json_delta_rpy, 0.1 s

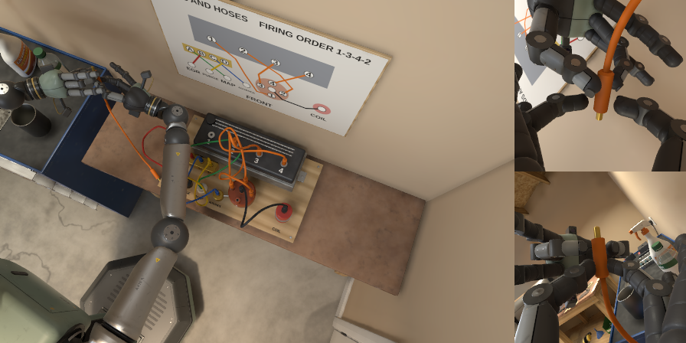R 662 239 369, -20 94 28, 72 34 -61, 7, tips 0 -12 143, 23 82 143, 0 12 145, -23 78 145. L 673 250 387, 81 -56 -17, 36 71 -61, 24, tips 0 23 128, 23 -84 142, 0 -19 130, -23 -85 142. Base. Camera 435 -447 1309, 25 16 -96, 54 -84 0

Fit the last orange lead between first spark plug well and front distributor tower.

{"right": {"grip": 0.00, "index": {"index_x": 0.0, "index_y": -1.3, "index_z": 0.5}}, "left": {"grip": 0.23, "index": {"index_x": 0.0, "index_y": -2.3, "index_z": -1.8}, "ring": {"ring_x": 0.0, "ring_y": -2.3, "ring_z": -1.6}}}
